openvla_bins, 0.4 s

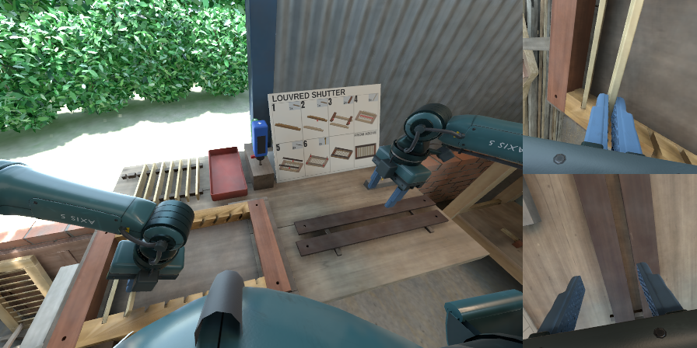R 324 52 514, 0 73 68, 23 66 -71, 60. L -258 228 392, -55 71 44, 80 30 53, 6. Base. Head -9 43. Camera 495, 0 -73 -68

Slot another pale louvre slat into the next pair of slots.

128 128 128 128 128 128 138 116 142 138 132 129 132 0 128 128 128 128 128
